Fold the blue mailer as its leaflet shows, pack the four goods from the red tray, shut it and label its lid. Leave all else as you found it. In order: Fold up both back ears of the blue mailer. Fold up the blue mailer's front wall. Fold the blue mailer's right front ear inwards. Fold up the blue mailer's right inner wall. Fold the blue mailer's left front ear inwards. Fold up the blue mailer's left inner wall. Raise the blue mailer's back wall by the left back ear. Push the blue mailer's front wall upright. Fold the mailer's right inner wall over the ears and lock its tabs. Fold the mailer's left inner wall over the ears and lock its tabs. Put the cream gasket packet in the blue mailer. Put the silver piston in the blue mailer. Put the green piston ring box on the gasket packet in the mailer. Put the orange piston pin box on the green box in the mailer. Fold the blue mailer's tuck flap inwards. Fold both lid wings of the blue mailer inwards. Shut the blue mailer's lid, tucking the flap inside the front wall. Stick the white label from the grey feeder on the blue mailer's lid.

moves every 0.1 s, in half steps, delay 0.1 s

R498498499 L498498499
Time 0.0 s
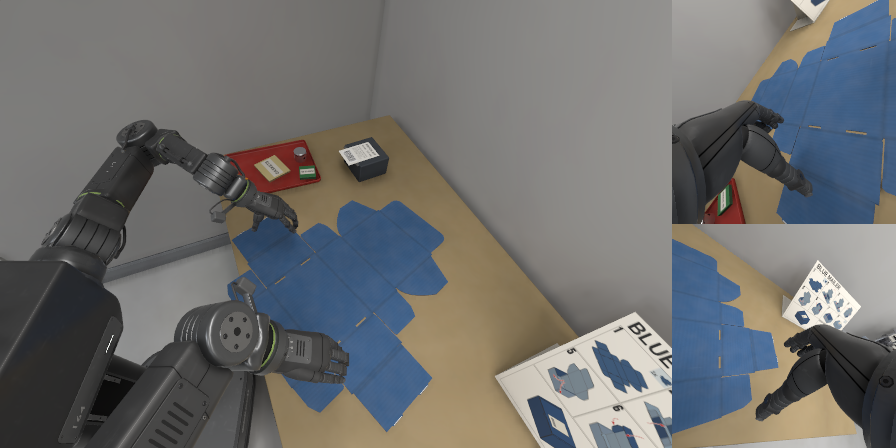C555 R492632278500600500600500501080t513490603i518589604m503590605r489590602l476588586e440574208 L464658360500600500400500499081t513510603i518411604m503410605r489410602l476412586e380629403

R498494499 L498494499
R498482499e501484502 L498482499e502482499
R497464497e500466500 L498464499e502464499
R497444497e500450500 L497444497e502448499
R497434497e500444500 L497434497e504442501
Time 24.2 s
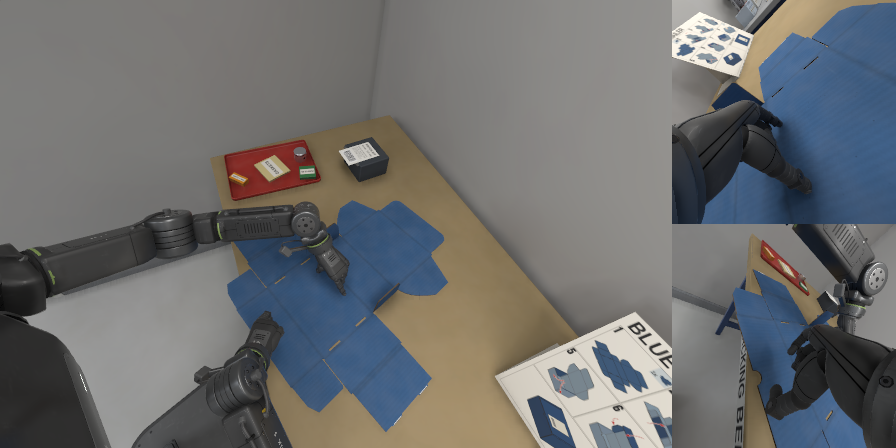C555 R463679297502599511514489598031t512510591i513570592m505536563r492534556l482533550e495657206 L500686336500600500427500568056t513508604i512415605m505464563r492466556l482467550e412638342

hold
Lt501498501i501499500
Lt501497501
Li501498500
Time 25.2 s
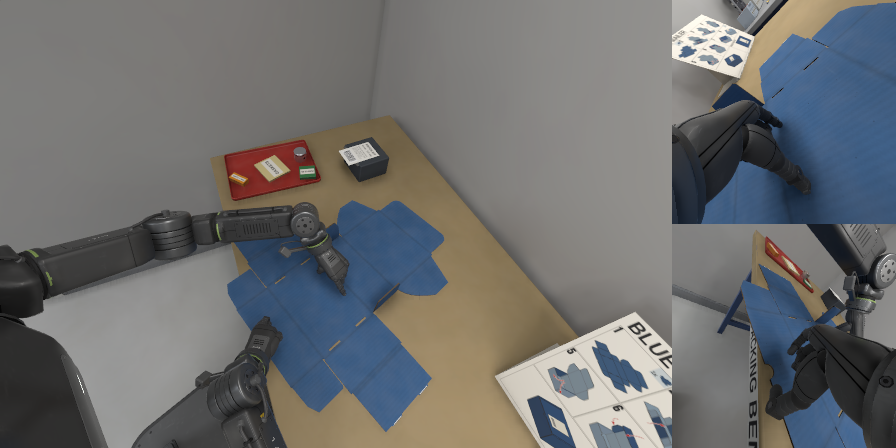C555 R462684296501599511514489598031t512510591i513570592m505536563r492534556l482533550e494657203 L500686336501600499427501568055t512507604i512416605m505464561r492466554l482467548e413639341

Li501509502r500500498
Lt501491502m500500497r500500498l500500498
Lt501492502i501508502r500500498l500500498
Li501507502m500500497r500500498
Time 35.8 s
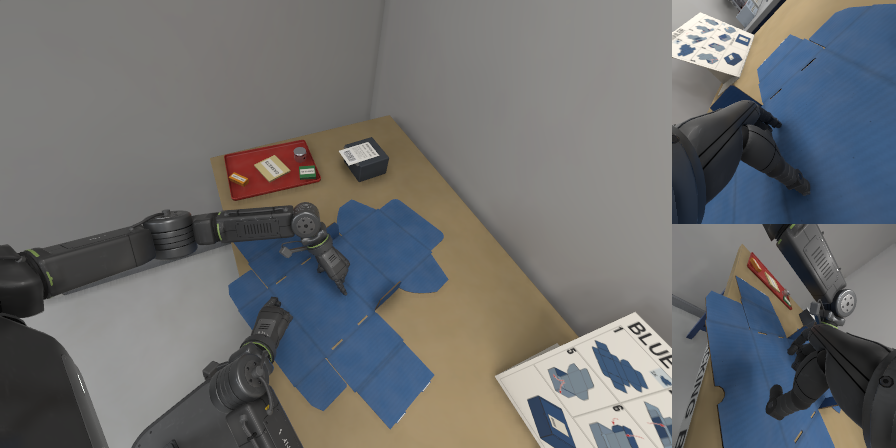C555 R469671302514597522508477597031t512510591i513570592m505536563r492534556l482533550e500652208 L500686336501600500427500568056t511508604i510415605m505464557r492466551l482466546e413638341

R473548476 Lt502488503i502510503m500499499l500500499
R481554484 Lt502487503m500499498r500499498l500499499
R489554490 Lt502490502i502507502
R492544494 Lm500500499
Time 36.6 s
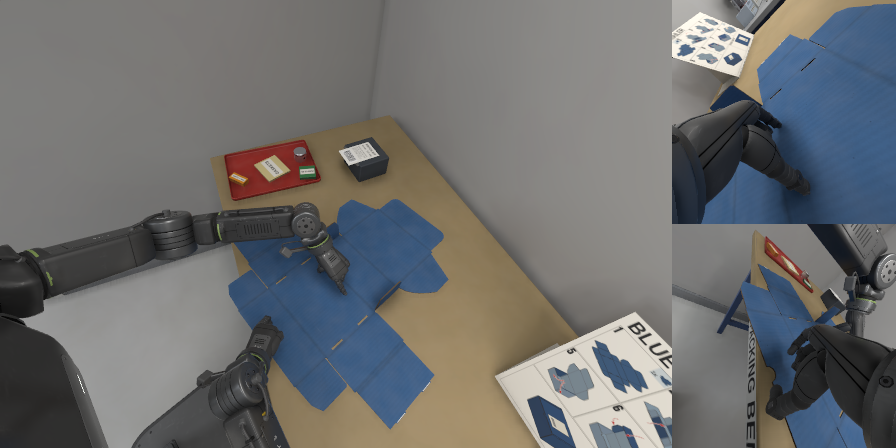C555 R463684296502599511514489598031t512510591i513570592m505536563r492534556l482533550e495656204 L501686336501600500427500568057t511508604i510416605m505462554r491464548l482465544e413638341

Lt502495502i502502501m500501503r500501503l501501502
Lt502496501i502502501m500501503r500501503
Lt502497501i502502501m500501503r500501503l500501502
R500502500 Lt502494502i502504502l500501502
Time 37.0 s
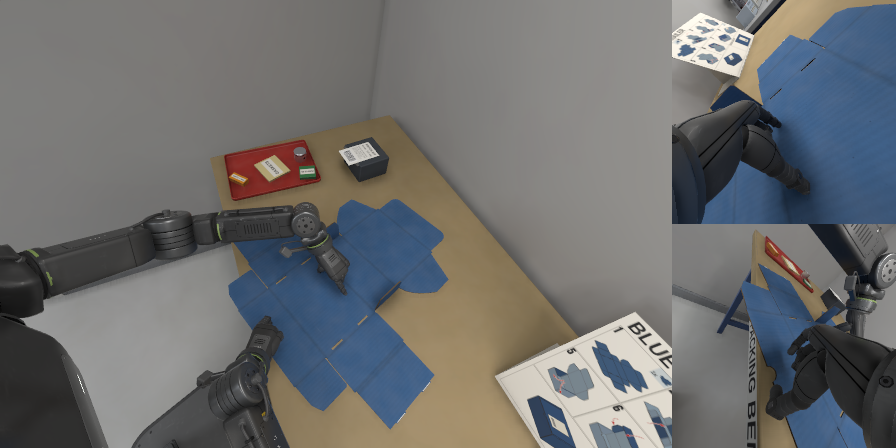C555 R463684296502599511514489598031t512510591i513570592m505536563r492534556l482533550e495656204 L500686336501600500427500568056t511508604i510415605m505463556r492465550l482466545e413638341

R502514501e503496497 Lt502495501i502503501
R506526500500498500500e502498493 Lt502496501i502502501
R509532504 Lt502492502i503507502
R512528505 Lt501491502i502508502m500499498r500500498l500499498
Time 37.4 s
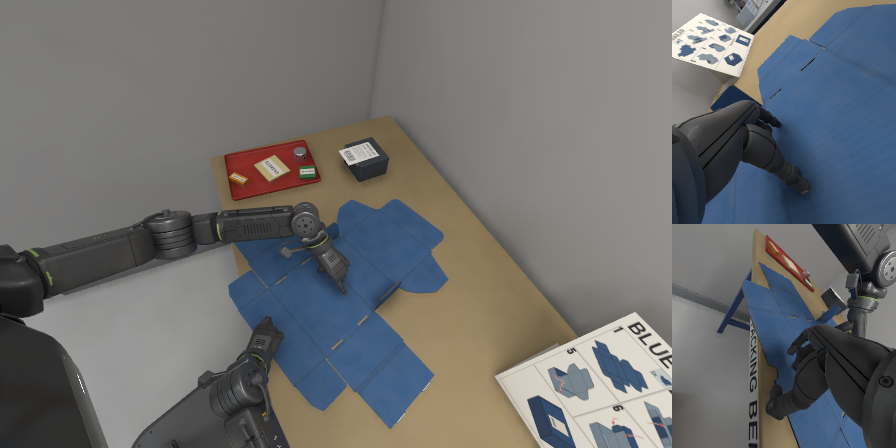C555 R463686297501599511514489598031t512510591i513570592m505536563r492534556l482533550e496656204 L500686336501600500427501568056t511508604i510414605m505464558r492466552l482467547e413638341

R515516511 Lt502489503i503510503m500500498
R516508512 Li502510503m500500497
R519508516 Lt502492502i502508502r500500498l500499498
R516508514t500499500 Lt502494502i502505502m500499498r500499498
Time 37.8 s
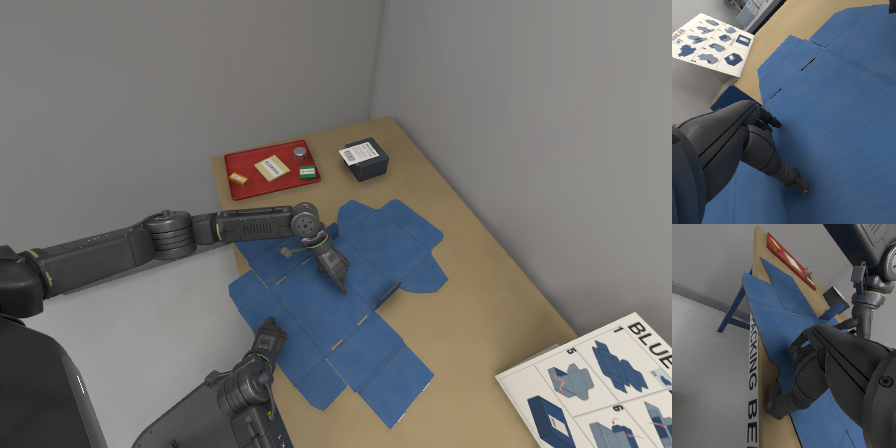C555 R465688298501599511513489599031t513510591i513570592m505536563r492534556l482533550e496656203 L500686336501600500427501568056t510507604i510415605m505463556r492466550l482466546e413639341

R513506511 Lm500499500r500499499l501500500
Lt503494502i503504502m500500501r500500501
R507506504502500499500t497501500 Lt503495501i503503501m500500502l501501502
R505504503505500497500 Lt503492502i503506502
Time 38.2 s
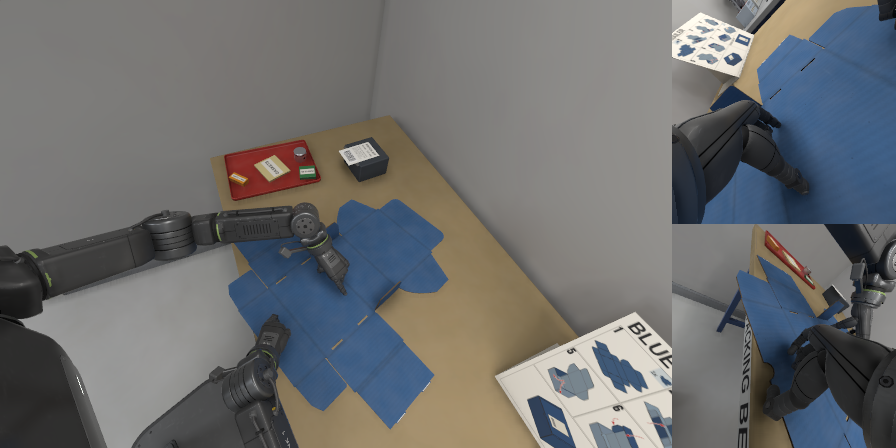C555 R466688299501599510513490599033t515508591i513570592m505536563r492534556l482533550e496655204 L500686336501600500427500568056t510508604i510415605m505463555r492465549l482466545e413639341

R505500503508498492500t496502500 Lt503489503i503509503m501500500l500500499
R503494503513498486500t495502500 Lt503490503i503507502m500500498r500499498
R503488503518500481500t494503500 Lt503492502i503505502
R502484501523500476500t494503499 Lt502492502i502507502m500500499r500500499
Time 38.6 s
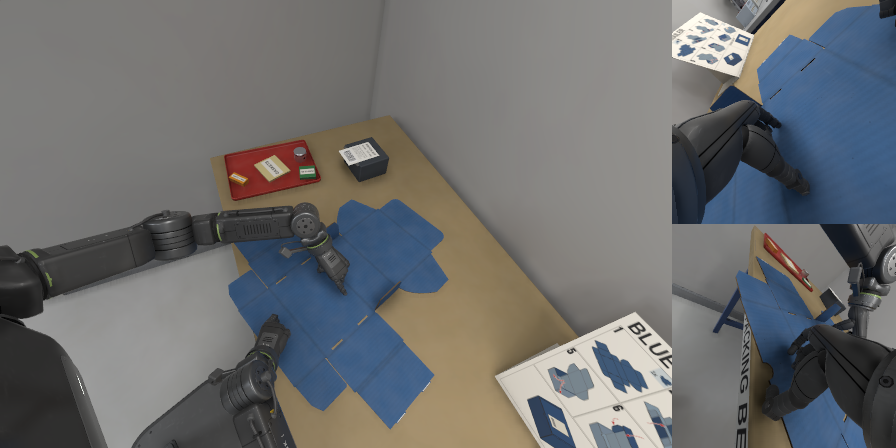C555 R466688299505599513512486598033t516507591i513570592m505536563r492534556l482533550e496656203 L500686336501600500427500568056t510508604i510415605m506463556r492465550l482466545e413639341

R502480501524500473500t493504498 Lt502489503i502509503
R503478503524500473500 Lt502490502m500500499r500500499
R505476505518500481500t492505498 Lt503493502i503506502r500499500
R508472506 Lt503491502i503507502m500500501
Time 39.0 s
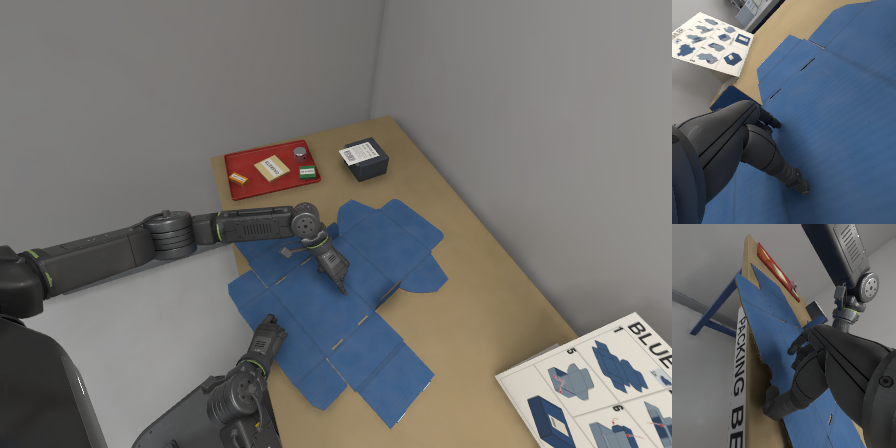C555 R466684299518595525510473596033t515507592i513570592m505536563r492534556l482533550e493658200 L500686336501600501427500568055t510507604i510416605m506463555r492465549l482466544e413639341

R513468509 Lt502488503i503511503m500499500
R516464514t493505498 Lt503487503r500500499l500499499
R520460520t494505497e524480521 Lt503488503i503509503m500499498
R525454525499498498500 Lt503491502i503506502m500500499
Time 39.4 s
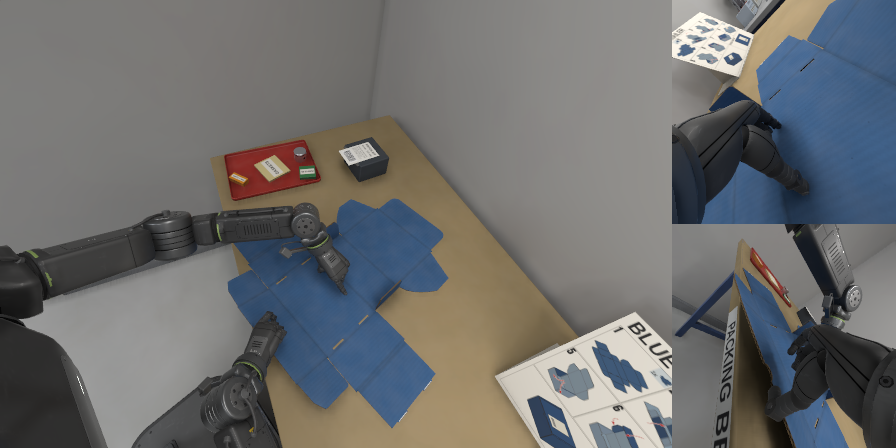C555 R467680300522593529509468594032t513508591i513570592m505536563r492534556l482533550e493658200 L500686336501600501427500568056t510508604i509416605m505462554r492464549l482466544e413639341

R533450533499492498500t494505497 Lt503493502i503504502m500501500
R537450538499488496500 Lm500501502r500500501l500501501
R531466533499488496500t495504498 Lt503494502i503504502
R523484523499492498500 Lt503495501i503502501m500500502r500501502l500501502
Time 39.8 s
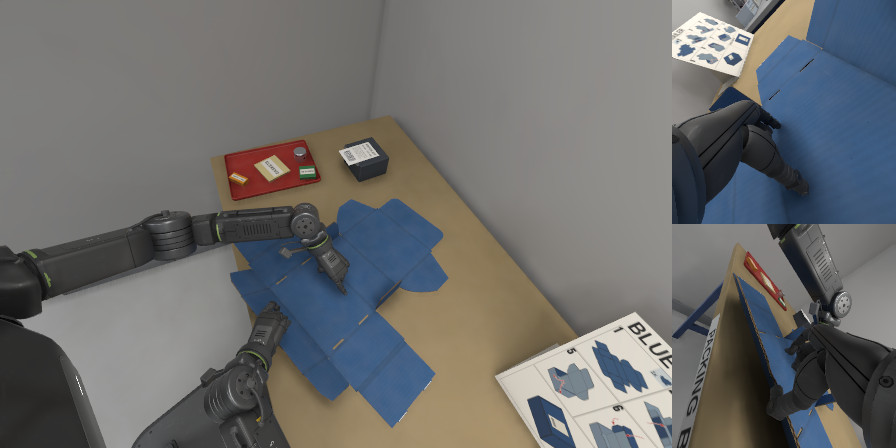C555 R471671303522593530506468595030t511511590i513570592m505536563r492534556l482533550e498653205 L500686336501600501427500568056t509508604i509416605m505463554r492464548l482465543e413638341

Rt498501499 Lm500500502r500501502l501501502
Rt500499500 Lt503493502i503505502
R503502503 Lt503494502i503504502
Rt501498500 Lt503496501i503503501m500500501
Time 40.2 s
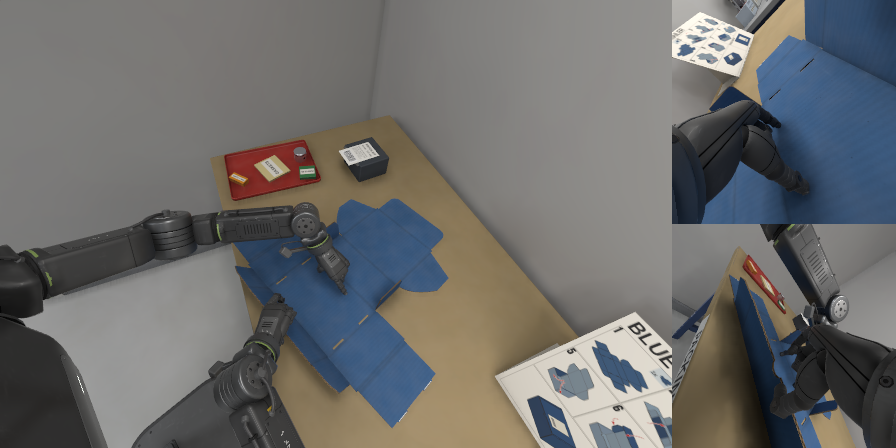C555 R473669305522593530503469595027t509513590i513570592m505536563r492534556l482533550e500651207 L500686336501600501427500568056t510508604i510415605m505463556r492465550l482467546e413638341

R511496512500494500500t501498500 Lt503497501i503502501m500500502r500500501l500500501
R526484528497488497500t501498500 Lt502496501i503502501r500500502
R543478545495480495500t501498500
R554480558495476495500t501499500 Lt502496502i503501501m500500501l500500501
